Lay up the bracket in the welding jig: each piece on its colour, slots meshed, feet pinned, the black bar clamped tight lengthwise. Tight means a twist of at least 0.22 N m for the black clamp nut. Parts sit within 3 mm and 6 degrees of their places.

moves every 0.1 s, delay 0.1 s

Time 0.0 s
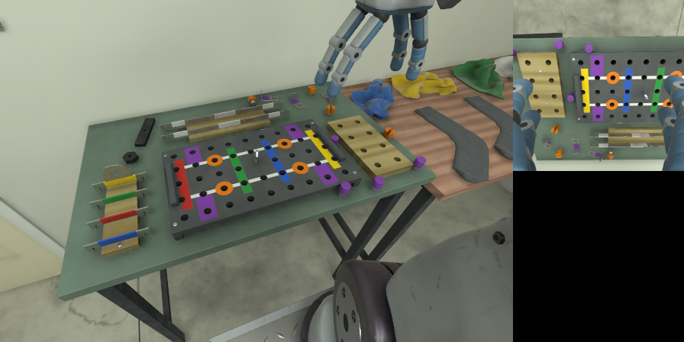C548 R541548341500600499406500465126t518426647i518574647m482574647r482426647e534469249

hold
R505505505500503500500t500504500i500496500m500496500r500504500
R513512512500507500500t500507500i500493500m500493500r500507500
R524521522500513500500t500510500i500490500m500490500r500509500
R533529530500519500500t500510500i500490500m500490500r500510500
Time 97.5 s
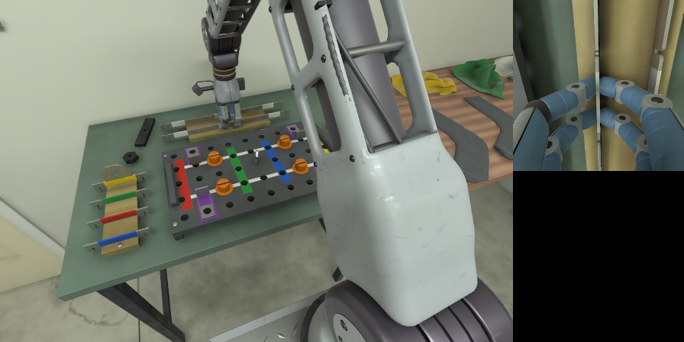C548 R475615403500600499466501594000t518493646i518506646m482506646r482493645e506500331

R500498500m500461469r500540470
R500491500i500460469
R500481500
R501474499
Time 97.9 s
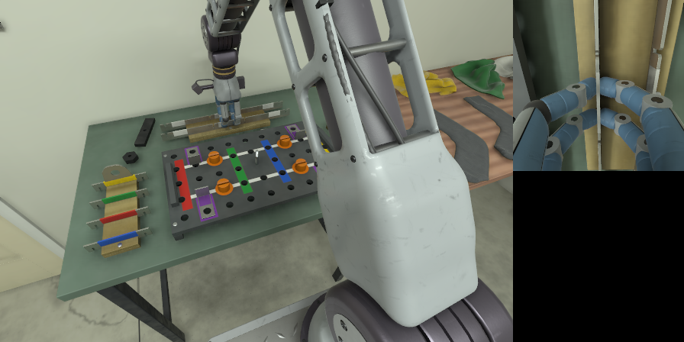C548 R475613402500600499466501594000t518494645i518506645m482506645r482494645e507500330

R506473488
R514474472
R521476459
R525481453
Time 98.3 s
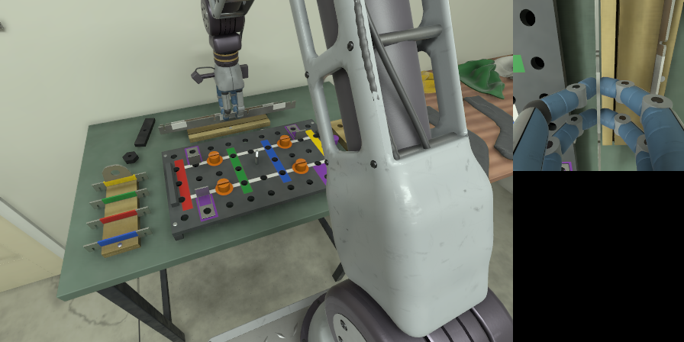C548 R479602395500600500466500594000t518494645i518506645m482506645r482494645e510492322

R525485451
R524488452
R520495460
R514505473
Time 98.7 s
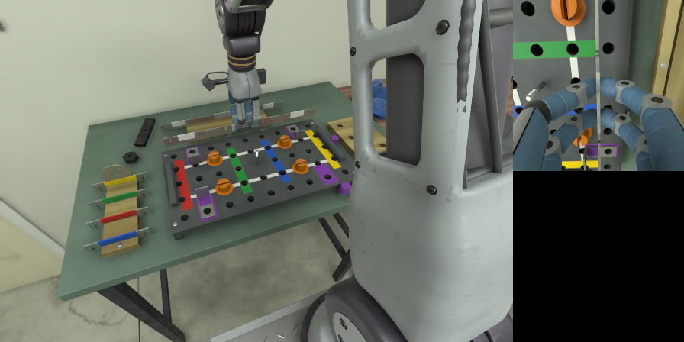C548 R490597374500600500466500594000t518494645i518506645m482506645r482494645e518480305

R507508486
R503504494
hold
hold
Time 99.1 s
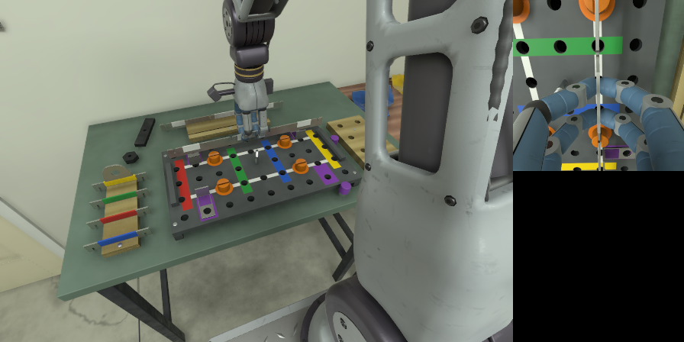C548 R493599369500600500466500594000t518494645i518506645m482506645r482494645e520477300

hold
R500503500
R500506500500499500500
R499507500
R499506499
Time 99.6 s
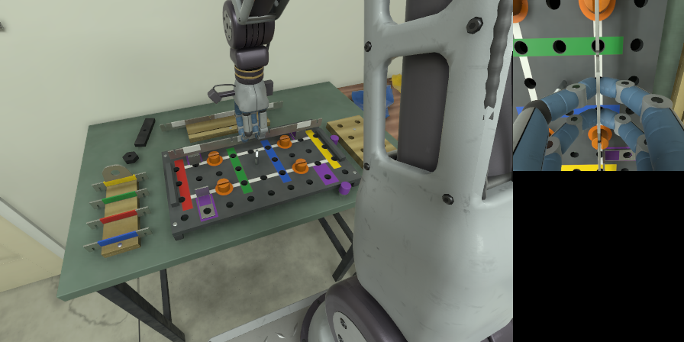C548 R493600369500600500466500594000t518494645i518506645m482506645r482494645e520478301

R500506500
R500506500
R500506501
R500506500
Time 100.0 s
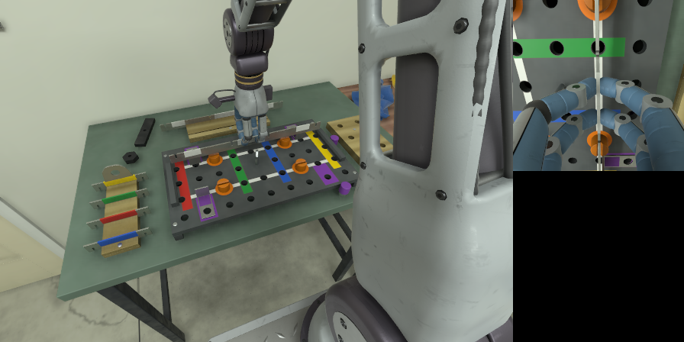C548 R493603369500600500465500594000t518494645i518506645m482506645r482494645e519478303

R500506500
R500507500
R500508500
R500507500
